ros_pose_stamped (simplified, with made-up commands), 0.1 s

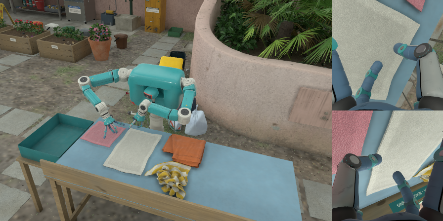R 440 -207 888, 15 54 -83, 45 71 54, 28, tips 0 -20 123, 93 0 111, 0 21 123, -92 0 112. L 351 -67 932, -8 -36 -93, -35 -86 36, 28, tips 0 21 123, 96 0 108, 0 -21 123, -95 0 110. Base. Camera 1833 531 2095, -82 -20 -54, -27 96 5
right_pose: {position: {x: 0.4405, y: -0.2067, z: 0.8879}, orientation: {x: 0.245, y: 0.924, z: 0.293, w: 0.003}}
right_gripper: {position: 0.0276}
right_thumb: {thumb_x: 0.0000, thumb_y: -0.0203, thumb_z: 0.1229}
right_index: {index_x: 0.0931, index_y: 0.0000, index_z: 0.1113}
right_middle: {middle_x: 0.0000, middle_y: 0.0207, middle_z: 0.1233}
right_ring: {ring_x: -0.0922, ring_y: 0.0000, ring_z: 0.1120}
left_pose: {position: {x: 0.3506, y: -0.0667, z: 0.9322}, orientation: {x: 0.966, y: -0.183, z: -0.005, w: 0.185}}
left_gripper: {position: 0.0281}
left_thumb: {thumb_x: 0.0000, thumb_y: 0.0207, thumb_z: 0.1232}
left_index: {index_x: 0.0963, index_y: 0.0000, index_z: 0.1085}
left_middle: {middle_x: 0.0000, middle_y: -0.0208, middle_z: 0.1233}
left_ring: {ring_x: -0.0951, ring_y: 0.0000, ring_z: 0.1096}
base: {forward: 0.0000, left: 0.0000, turn_left: 0.000}

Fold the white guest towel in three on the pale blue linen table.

right_pose: {position: {x: 0.4249, y: -0.2016, z: 0.8912}, orientation: {x: 0.305, y: 0.915, z: 0.265, w: 0.002}}
right_gripper: {position: 0.0277}
right_thumb: {thumb_x: 0.0000, thumb_y: -0.0204, thumb_z: 0.1229}
right_index: {index_x: 0.0959, index_y: 0.0000, index_z: 0.1085}
right_middle: {middle_x: 0.0000, middle_y: 0.0208, middle_z: 0.1233}
right_ring: {ring_x: -0.0957, ring_y: 0.0000, ring_z: 0.1087}
left_pose: {position: {x: 0.3449, y: -0.0528, z: 0.9296}, orientation: {x: 0.961, y: -0.222, z: -0.008, w: 0.164}}
left_gripper: {position: 0.0283}
left_thumb: {thumb_x: 0.0000, thumb_y: 0.0202, thumb_z: 0.1231}
left_index: {index_x: 0.0970, index_y: 0.0000, index_z: 0.1082}
left_middle: {middle_x: 0.0000, middle_y: -0.0209, middle_z: 0.1233}
left_ring: {ring_x: -0.0969, ring_y: 0.0000, ring_z: 0.1088}
